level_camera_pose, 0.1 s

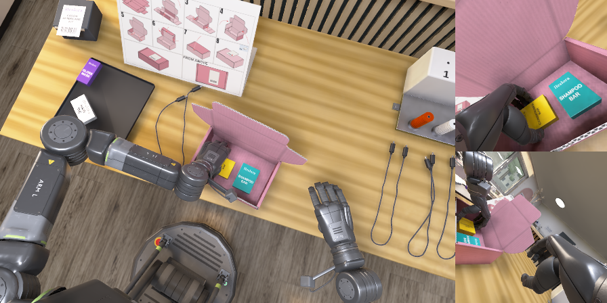R 219 800 64, -1 78 62, -33 -59 74, 36, tips 15 21 124, 21 72 126, 4 72 125, -12 73 122, -27 75 109. L -36 939 183, 0 100 0, -46 0 -89, 54, tips 16 -9 125, 21 -78 126, 5 -78 125, -13 -77 122, -28 -74 109. Base. Camera 1823, -1 97 23, 100 1 0
R555700266499578562467441574036t500500500i500500500m500500500r500500500l500500500 L491735296500600500454500411054t500500500i500500500m500500500r500500500l500500500 B500500500

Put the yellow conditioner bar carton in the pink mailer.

Rm500499500r500499500 L491735296500600500454500411056t500501500i500498500m500499500r500498500l500498500
